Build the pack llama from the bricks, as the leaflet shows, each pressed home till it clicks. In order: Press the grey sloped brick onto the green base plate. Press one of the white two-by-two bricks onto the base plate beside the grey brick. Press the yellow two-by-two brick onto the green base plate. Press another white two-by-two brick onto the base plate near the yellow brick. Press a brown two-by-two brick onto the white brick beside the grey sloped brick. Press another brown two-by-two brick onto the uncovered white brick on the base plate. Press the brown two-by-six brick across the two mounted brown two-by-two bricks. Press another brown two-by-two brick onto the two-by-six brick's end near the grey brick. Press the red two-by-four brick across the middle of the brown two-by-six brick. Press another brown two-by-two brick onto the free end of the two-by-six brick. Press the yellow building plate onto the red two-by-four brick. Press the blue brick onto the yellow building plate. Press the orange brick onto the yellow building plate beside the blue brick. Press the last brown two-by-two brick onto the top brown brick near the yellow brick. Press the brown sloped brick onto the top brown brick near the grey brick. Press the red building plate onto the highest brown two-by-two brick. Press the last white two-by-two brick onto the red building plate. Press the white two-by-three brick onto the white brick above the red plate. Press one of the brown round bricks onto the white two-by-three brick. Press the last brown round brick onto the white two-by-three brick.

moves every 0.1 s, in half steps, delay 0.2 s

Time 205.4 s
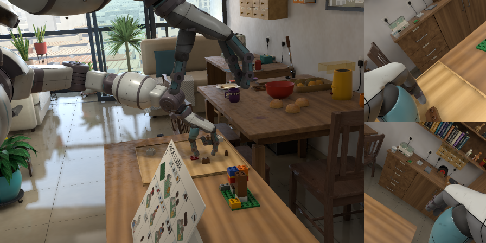C518 R508545457500600499598500519119t521486652i530630654m506630655e399489371 L512658642500600500400500500028t521475653i522409655m509446592e381577682

L500510500
hold
hold
Lt500496500i500504500
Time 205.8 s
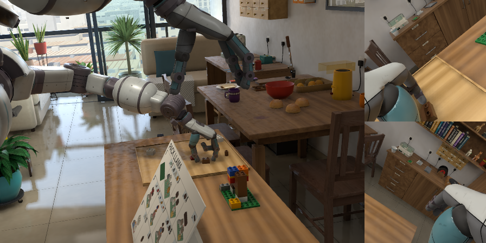C518 R508545457500600499598500519119t521486652i530630654m506630655e399489371 L512663642500600500400500500028t521475653i522409655m509446592e382579682

L500498500t500495500i500505500
Lt500495500i501505500
Lt500496500i501505500
Lt500496500i501505500
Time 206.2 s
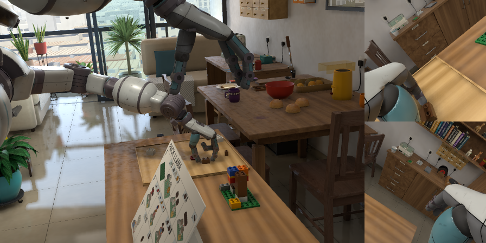C518 R508545457500600499598500519119t521486652i530630654m506630655e399489371 L512663642500600500400500500022t521471653i522413655m509446592e382579681

Lt500496500i500505500
Lt500496500i500505500
Lt500498499i500503499
Lt500491498i501509498m500500498
